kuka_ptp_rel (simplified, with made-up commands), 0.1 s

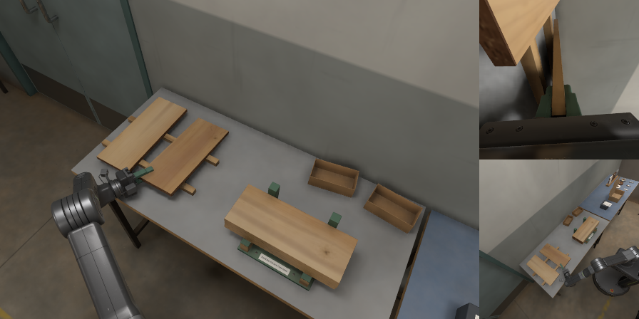R joints -60 77 45 91 -80 30, 591 482 55, 92 -37 -11, 12 0 99, 16. Torso joints 471. Base. Camera 124 -196 1148, 51 31 -80, 52 -86 0

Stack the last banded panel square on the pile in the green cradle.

PTP_REL {A1 -0.01, A2 0.07, A3 -0.11, A4 0.04, A5 -0.01, A6 0.02}
GRIP(7.7)
